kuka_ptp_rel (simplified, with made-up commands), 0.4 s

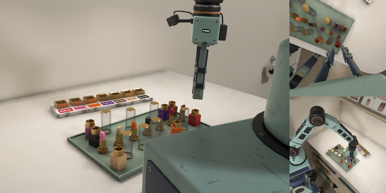R joints 28 33 8 109 -6 39 -73, 462 -176 108, 0 0 -100, 83 -56 0, 29. Torso joints 403. Camera -92 263 328, 84 -43 -34, -44 -90 4

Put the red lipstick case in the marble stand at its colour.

PTP_REL {A1 -0.46, A2 2.76, A3 -0.43, A4 0.41, A5 -0.58, A6 -3.17, A7 0.58}
